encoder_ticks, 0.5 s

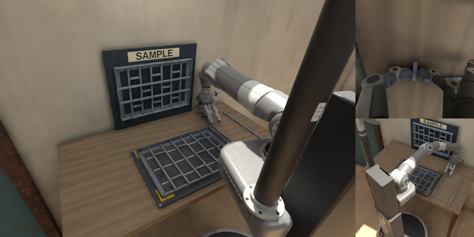R joints -15 82 -45 46 22 84 123, 773 -19 5, -10 -3 -99, -96 -27 11, 11, tips 0 -19 158, 30 125 157, 0 16 160, -30 125 157. Torso joints 808. Base. Camera -283 420 680, 82 -20 -53, -21 -98 3
1876,2985,1541,2566,2298,3006,3451,11,0,-19,158,30,125,157,0,16,160,-30,125,157,808,0,0,2048

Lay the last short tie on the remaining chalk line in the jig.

1876,2986,1541,2564,2297,3009,3451,0,0,-7,152,30,120,161,0,-4,150,-30,119,162,808,0,0,2048
